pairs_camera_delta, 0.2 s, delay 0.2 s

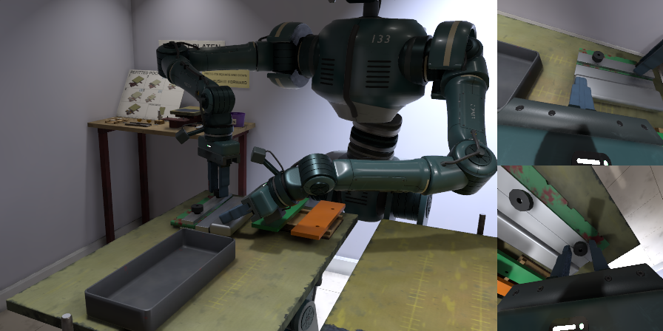R -70 56 1110, -1 96 26, -57 -22 79, 34. L -43 103 955, -80 42 42, 36 -23 91, 0. Base. Camera 1271, 1 -96 -26

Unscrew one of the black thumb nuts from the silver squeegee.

R: position x=-1 y=+1 z=-1 rotation rx=-0.2 ry=+53.3 rz=+14.4 | L: position x=+4 y=+24 z=+7 rotation rx=-0.3 ry=+1.0 rz=-3.2 | base forward=+0 left=+0 turn_left=+0.0
